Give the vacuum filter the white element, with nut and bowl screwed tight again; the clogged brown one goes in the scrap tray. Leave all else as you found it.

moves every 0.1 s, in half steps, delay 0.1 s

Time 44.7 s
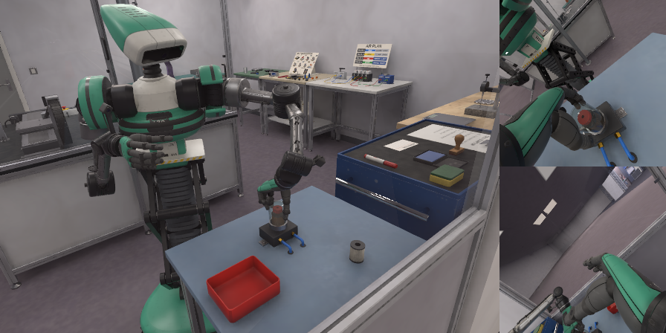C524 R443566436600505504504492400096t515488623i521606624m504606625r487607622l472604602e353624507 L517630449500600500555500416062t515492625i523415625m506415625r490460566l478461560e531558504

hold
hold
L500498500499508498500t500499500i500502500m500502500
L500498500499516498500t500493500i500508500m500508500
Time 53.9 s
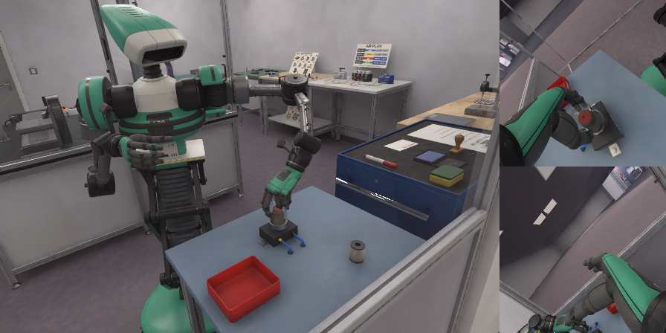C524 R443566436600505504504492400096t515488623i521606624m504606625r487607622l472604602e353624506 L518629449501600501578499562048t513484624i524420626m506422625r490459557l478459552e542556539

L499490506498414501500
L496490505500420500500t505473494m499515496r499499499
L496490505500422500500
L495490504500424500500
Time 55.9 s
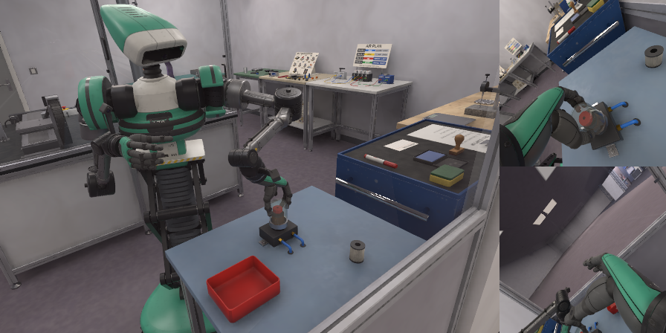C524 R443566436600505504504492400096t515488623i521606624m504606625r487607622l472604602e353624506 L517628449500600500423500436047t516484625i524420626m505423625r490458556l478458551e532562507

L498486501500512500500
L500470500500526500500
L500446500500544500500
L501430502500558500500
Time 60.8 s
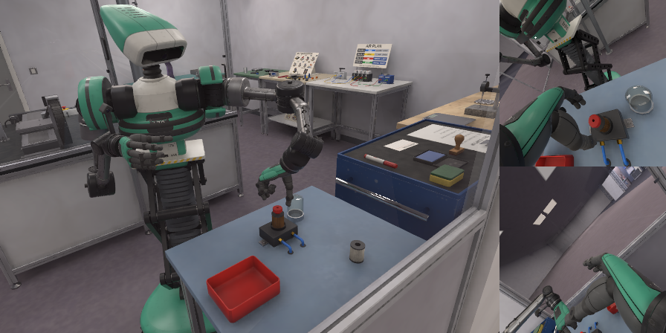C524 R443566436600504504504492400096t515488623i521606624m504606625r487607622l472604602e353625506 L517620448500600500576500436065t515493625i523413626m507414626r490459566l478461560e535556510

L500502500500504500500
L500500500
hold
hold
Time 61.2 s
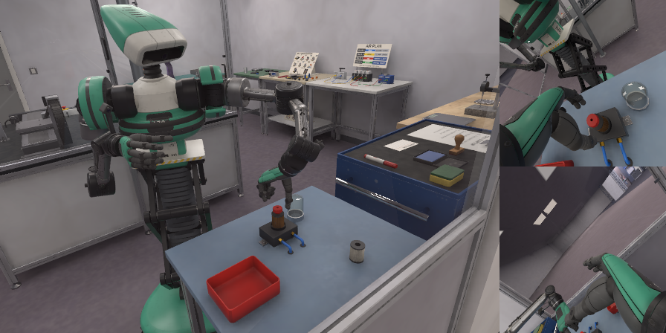C524 R443566436600505504504492400096t515488623i521606624m504606625r487607622l472604602e353625506 L517621448500600500573500431065t515493625i523413626m507414626r490459566l478461560e534557509

L498504501500504500500i500499500m500501500
L498510501500508500500t500494500i500505500m500507500
L498518501500516500500t500489500i500510500m500511500
L500522500499520498500t500490500i500510500m500506500
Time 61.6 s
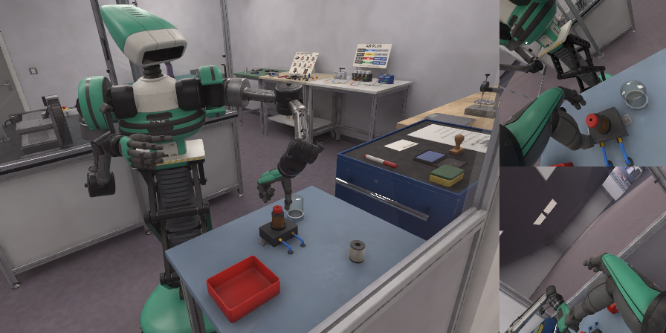C524 R443566436600505504504492400096t515488623i521606624m504606625r487607622l472604602e353625506 L517622448500600500570500429058t515490625i523416626m506418626r490459566l478461560e534557508

L500526500499524498500t500497500i500504500m500505500
L500524500500522500500t500498500i500503500
L500518500500516500500t500495499i500504499m500505499r500500499l501500499
L500510500500510500500t500499500i500502500m500500499r500501500l501500500
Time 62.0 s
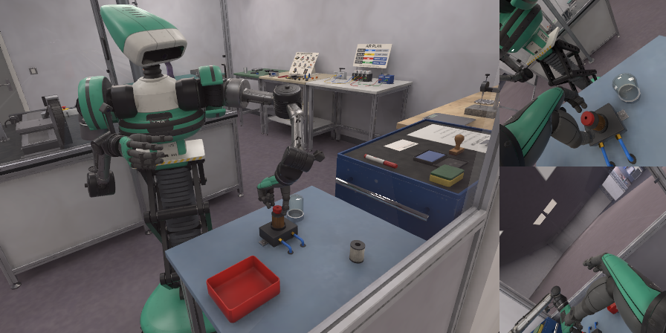C524 R443566436600505504504492400096t515488623i521606624m504606625r487607622l472604602e353625506 L517627448500600500558500419044t515483625i523424626m506425626r490459566l478461560e532559505

L501506502500506500500t499500500m500499500
L498502501500504500500t500501500i500499500r500500501
L498500501
hold
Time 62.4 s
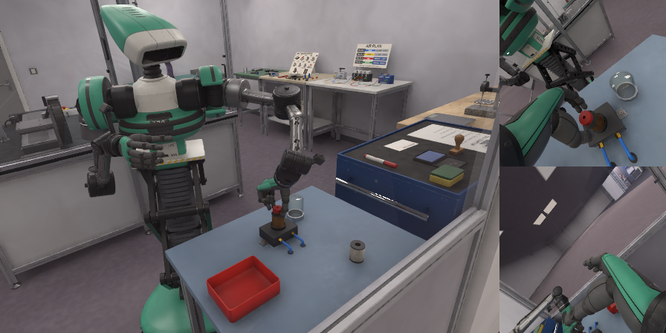C524 R443566436600505504504492400096t515488623i521606624m504606625r487607622l472604602e353625506 L517628449500600500555500416042t515482624i523425626m506425625r490460566l479461560e531559505

L500500500
hold
L500500500500502500500t500497500i500503500m500503500
L500500500500508500500t500491500i500508500m500509500
L500500500500514500500t500488500i500512500m500512500
L498500501500516500500t500497499i500502499m500502499r500500499
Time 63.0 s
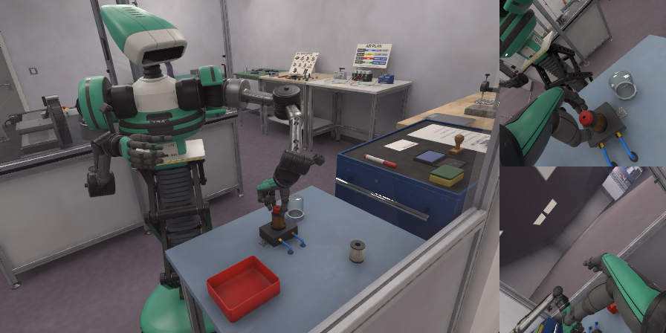C524 R443566436600505504504492400096t515488623i521606624m504606625r487607622l472604602e353625506 L517628449500600500552500414030t515476624i524430625m507431626r490460566l479461560e531559504

L498498501500516500500t501489497i499505498m500505497r500500498l500500498
L500498500500514500500t502479493i499510497m499508496r500500497
L500500500500510500500t502474491i499513497m499511496r500500497l500500497
L500498500500496500500r500500497
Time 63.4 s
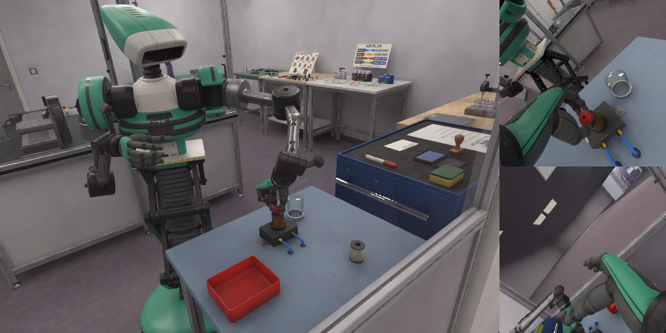C524 R443566436600505504504492400096t515488623i521606624m504606625r487607622l472604602e353625506 L516628448500600500542500409022t516471623i524433625m506436624r490460564l479461558e530559503

L500498503500480500500i498515496m500510497r500500497l501499498
L501498502500460500500t502475491r500500497l501499498e510496513
L501498502500444500500r500500497l500499498
L503498500500420500500l500500498
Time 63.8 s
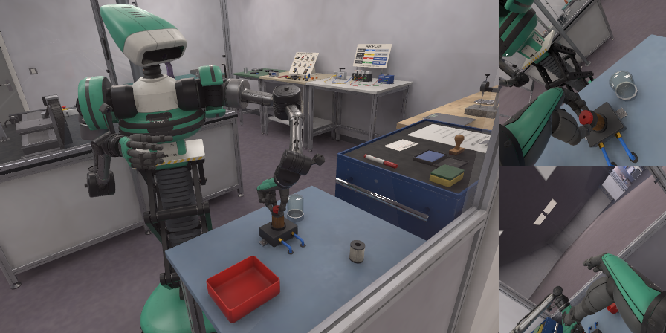C524 R443566436600504504504492400096t515488623i521606624m504606625r487607622l472604602e353625506 L517628448500600500558500419020t513471623i524434625m506437624r490460560l479460555e531559504

L501498502500400500500t506478493i498512497m500508497r500499497l500500498
L502496499500390500500t510475491i497512496m500509496l500499498e535494579
L502496499498388501500t514476492i497512496m499510496l500499498
L503496500498388501500r499499499
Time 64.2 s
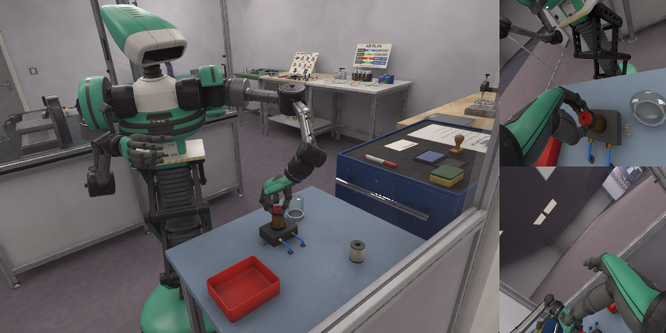C524 R443566436600505504504492400096t515488623i521606624m504606625r487607622l472604602e353625506 L517629449501600501596499473019t508470623i524435625m506436624r490459557l479459552e537559516

L502496503500386503500t511475491i497514495
L502496506500388503500
L500496507498390501500m500507497r500498499
L499496506500398500500
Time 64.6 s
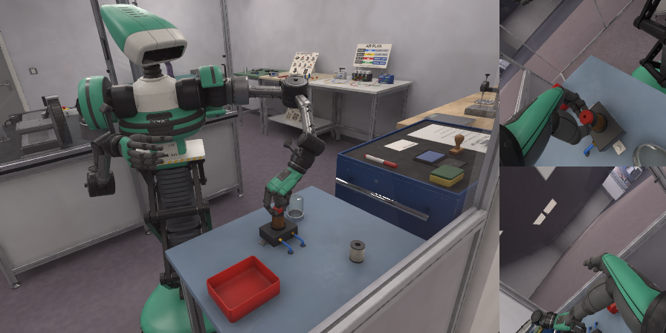C524 R443567436600505504504492400096t515488623i521606624m504606625r487607622l472604602e353624506 L518629448500600501587499549019t515470624i523433625m505438624r490458556l478459551e542557535

L498496507500408500500
L496496505500416500500
L495496506498420501500t505476491i498517495
L494496505498422501500
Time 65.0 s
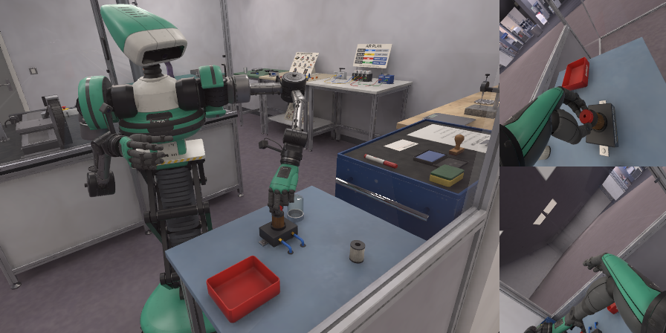C524 R443566436600505504504492400096t515488623i521606624m504606625r487607622l472604602e353624506 L518629449501600501540499592019t516470624i523432625m505438624r490457556l478459551e542555548

L494498505500422500500
L492498503500422500500
L494498502500418500500
L494498502502408499500
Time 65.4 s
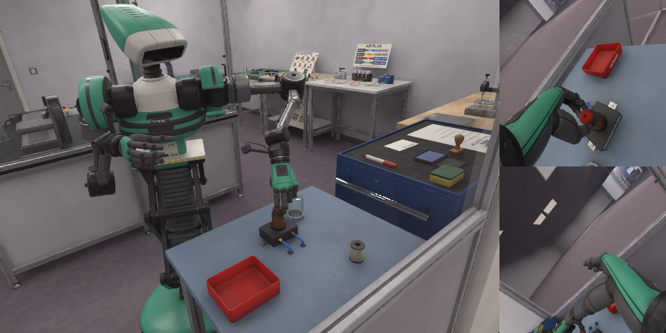C524 R443566436600505504504492400096t515488623i521606624m504606625r487607622l472604602e353624506 L518629450499600500486500599019t516469624i523432625m505438624r490457556l478459551e542555552

L493498500502398499500t504477491e505510431
L494500499502392499500
L496498498502390499500
L496500498503388498500
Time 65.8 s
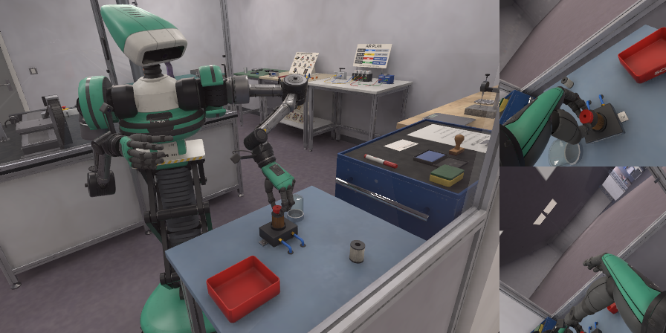C524 R443566436600505504504492400096t515488623i521606624m504606625r487607622l472604602e353625506 L517628450499600500425499566019t515470624i523432625m505438624r490457556l478459551e542557540

L496500498503388498500
L498500497503388498500
L498500497503388500500e467514407
L499500496503388500500
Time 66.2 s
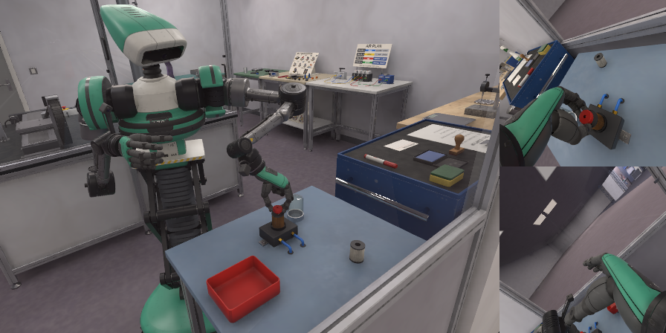C524 R443566436600504504504492400096t515488623i521606624m504606625r487607622l472604602e353625506 L517628450500600499400500494019t515470624i523433625m505439624r490457556l478459551e538561520

L500500497504392499500
L500500497504424499500
L502500499503464500500
hold
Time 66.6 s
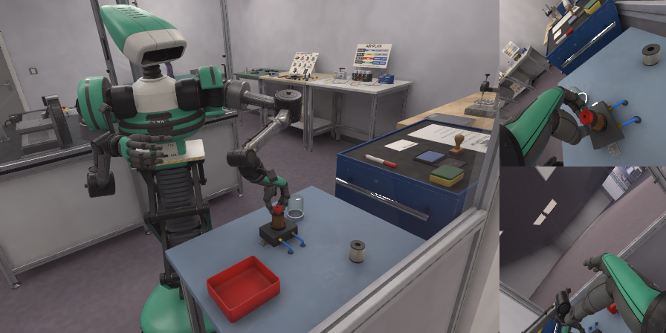C524 R442566436600504504504492400096t515488623i521606624m504606625r487607622l472604602e354625506 L516628450500600500423500437019t515470624i523433625m505439624r490457556l478459551e533564508

hold
L503500500500492500500t504479493i499513496m501505498
L503500500500486500500t501491497i499506498m500502499e497492492
L502500499502484499500t500501500i499500500m499500500
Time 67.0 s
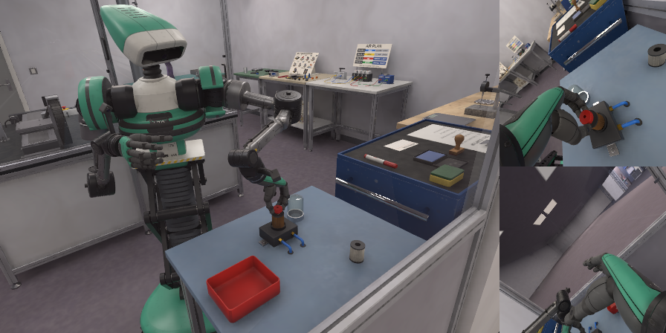C524 R443566436600504504504492400096t515488623i521606624m504606625r487607622l472604602e354625506 L516628450500600500426500433020t514471624i524434625m506439624r490457556l478459551e532564507

L502500499502496499500i499498500m499499500
L503500500500540500500t501501500i500498500m500498500
L504500502498586501500t501501500i500498500m500497500e522478536
L502498503499612498500t501504500i500496500m500495500
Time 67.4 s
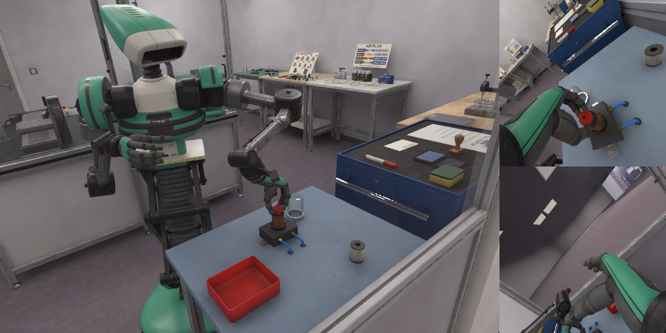C524 R443567436600504504504492400096t515488623i521606624m504606625r487607622l472604602e353625506 L517628450500600500418500443025t514474624i523431625m505436624r490457556l478459551e532563507

L502498503499618498500t500506500i500495500m501492501r500501502l501502503
L501498502499618498500i501498500r500502506l500502505
L501498502499618498500i501499500m501496501r500501504
L502498499497618500500t501500500r500503504
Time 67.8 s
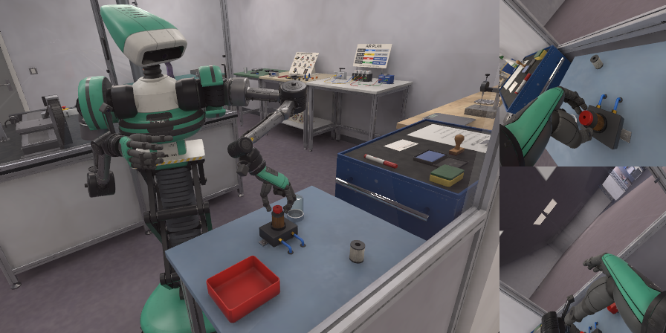C524 R443566436600504504504492400096t515488623i521606624m504606625r487607622l472604602e353625506 L517628450500600500402500521037t514479624i523427625m506428625r490459560l478461555e539559521

L503498500498618501500r500502504l501500502
L503498500498618501500
L502496499497614500500l500500502
L502498499497602500500r500499502l500500502
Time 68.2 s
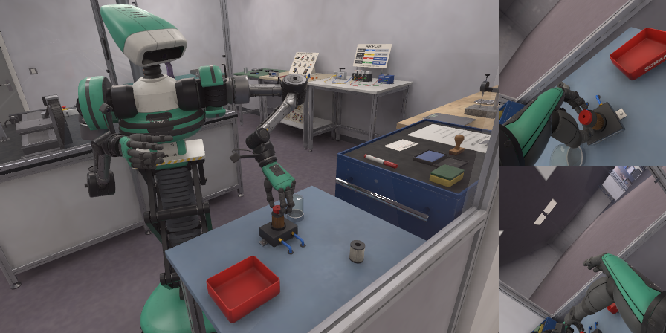C524 R443566436600504504504492400096t515488623i521606624m504606625r487607622l472604602e353625506 L517628450500600501449499586037t515479624i524427625m506428625r490461564l479461557e542557542

L503498498497590500500
L503498498497582502500
L502496496497578502500
L502498496498576501500
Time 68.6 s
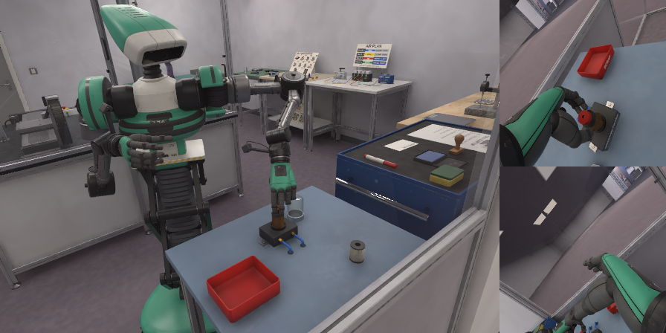C524 R443566436600505504504492400096t515488623i521606624m504606625r487607622l472604602e353625506 L517629450501600501510499600037t515479624i524427625m506428625r490460566l479461559e542555551

L502498496498576501500
L502498496498580501500
L499498496498586501500e506500448
L498498494498596501500
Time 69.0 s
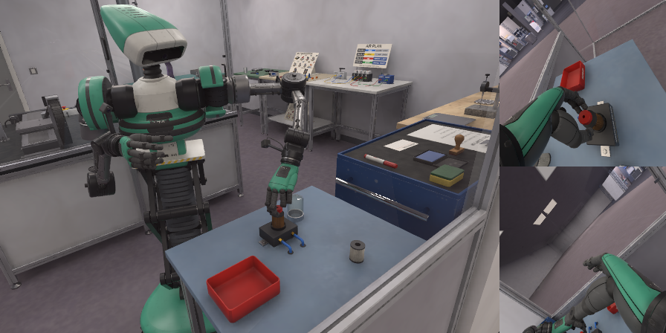C524 R443566436600505504504492400096t515488623i521606624m504606625r487607622l472604602e353625506 L518629449501600500560499580037t515479624i524427625m506428625r490460566l479461559e542556548

L499496496500606500500
L496502498500614500500
L496500498500618500500
L496502498500618500500e473506392
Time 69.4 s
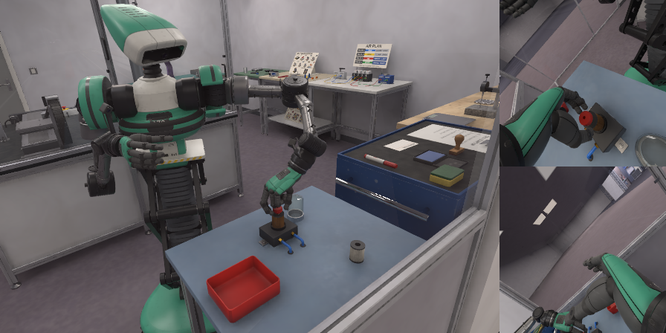C524 R443566436600505504504492400096t515488623i521606624m504606625r487607622l472604602e353624507 L517628449500600499598500518037t515479624i524427625m506428625r490460566l479461559e541557532

L496500498499618498500
L497500500500618497500
L498502501500618497500e460500415
L498502501500598497500
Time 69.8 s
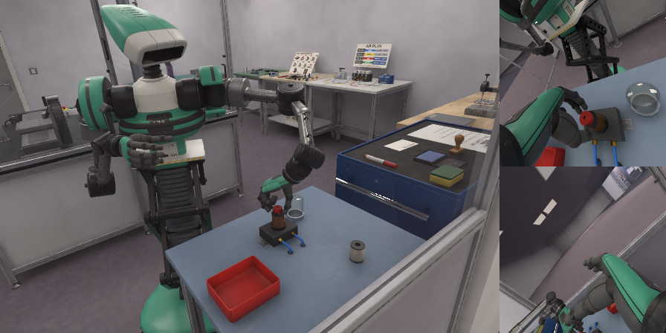C524 R443566436600505504504492400096t515488623i521606624m504606625r487607622l472604602e353625506 L517628449499600499580500440037t515479624i524427625m506428625r490460566l479461559e536558512

L500500500500556497500
hold
hold
hold
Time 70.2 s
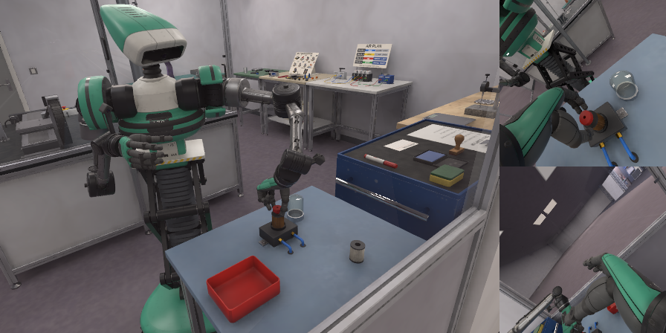C524 R443566436600504504504492400096t515488623i521606624m504606625r487607622l472604602e353624507 L516628449500600499554500416037t515479624i524427625m506428625r490460566l479461559e531558504

hold
L497498500502508499500t500499500i500502500m500502500
L497498500502514499500t500494500i500507500m500505500
L499498498500518500500t500491500i500504500
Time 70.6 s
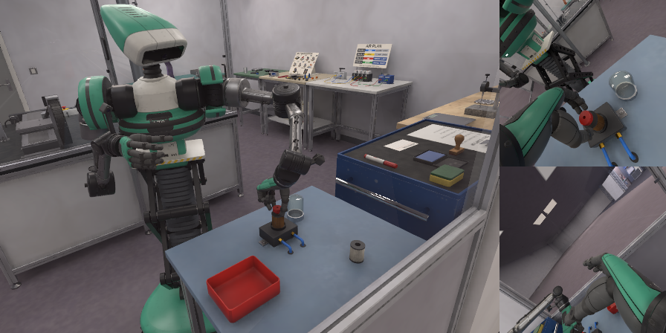C524 R443566436600505504504492400096t515488623i521606624m504606625r487607622l472604602e353624507 L516628448500600500552500414035t515478624i524428625m506429625r490460566l479461559e531558504

L501500502499516498500t500497500i500505500m500505500
L501500502499514498500i499500500m500505500
L501500502500502500500t500495499i499504499m500502499r500500499
L500498500500460500500t501486497i499507498m500504498r500500497l500500497
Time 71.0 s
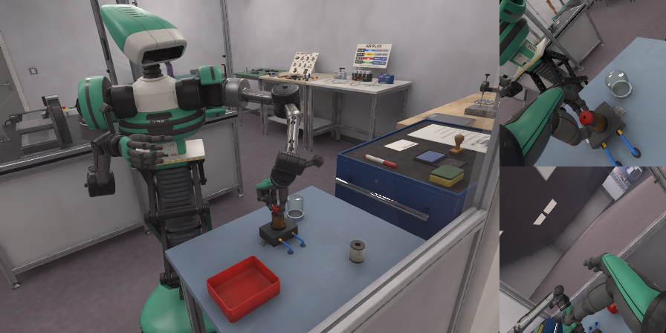C524 R443566436600505504504492400096t515488623i521606624m504606625r487607622l472604602e353624506 L516628449501600500542500409026t515474624i523432625m506435625r490460566l479461559e530558503

L502498499500414500500t502480494i499511497m500507496l501500497e523500537
L503496500501386502500m500506497r500500497
L503494500501380502500t504481494i499512497m500507498r500500497l501499498
L502494503501380502500l501499498
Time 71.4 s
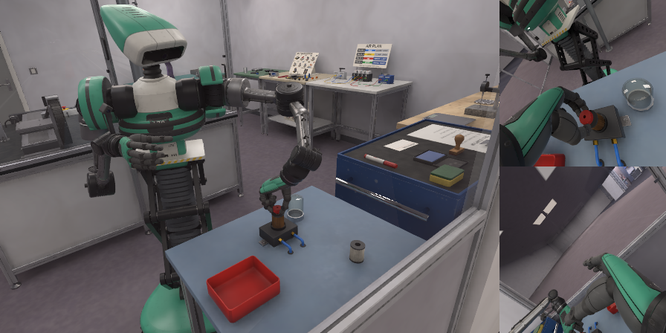C524 R443567436600505504504492400096t515488623i521606624m504606625r487607622l472604602e353625506 L517628448501600500586499448021t513471623i524433625m506437623r490460562l479461556e534558509

L502492503500380500500r500500497l500500498e534488605
L501492504498380501500l500500498e528486609
L501492504498380501500t506482494i497511497r500499497l500500498e520484613
L501490504498386501500
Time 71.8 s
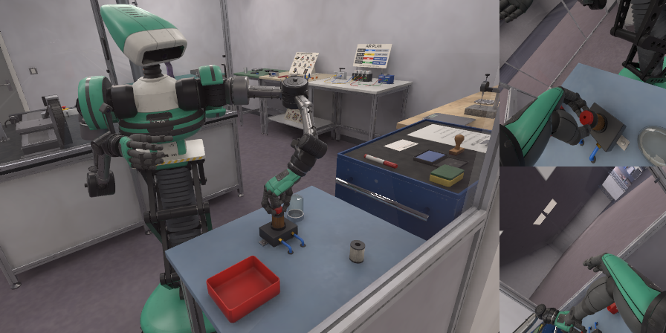C524 R443566436600505504504492400096t515488623i521606624m504606625r487607622l472604602e353624506 L517628448502600501596498528020t513471624i525434625m506437624r490460559l479460553e541557529

L499490506498392501500t507482494l500499498
L499490506498402501500r499499499
L496490505498412501500
L496490505498418501500
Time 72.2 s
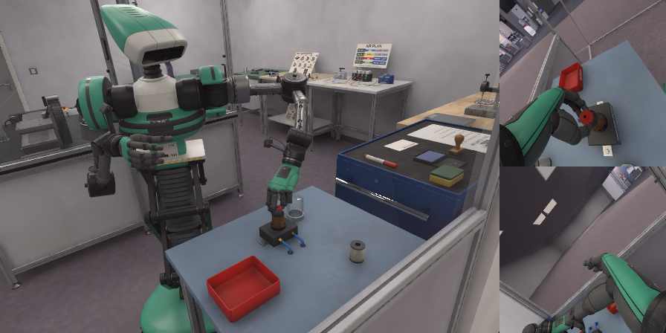C524 R443567436600505504504492400096t515488623i521606624m504606625r487607622l472604602e353625506 L518628449501600501553498585021t514470623i524433626m506437624r490459557l478459551e542555546

L494490505498420501500i498513496r500499499l500499500
L494492505498422501500
L492492503499422498500
L492492503499414498500
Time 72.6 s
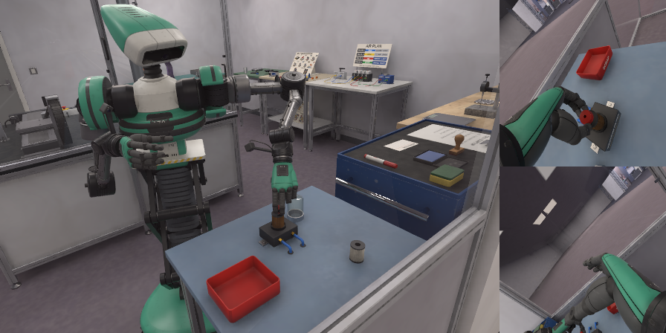C524 R443566436600505504504492400096t515488623i521606624m504606625r487607622l472604602e353625506 L518628450500600501500499600020t515470623i523432626m506437624r490458556l478458551e542555552

L494492502500404500500
L493492500500394500500
L493494500500388500500e499502403
L494494499500384497500
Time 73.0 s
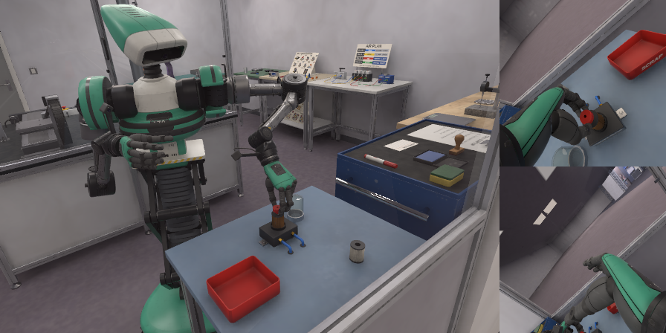C524 R443566436600505504504492400096t515488623i521606624m504606625r487607622l472604602e353625506 L518628450500600501437499578020t516470623i523432626m506437624r490458556l478458551e542556544

L494494499502380499500
L495494496502380499500
L495494496502380499500
L498494497502380499500
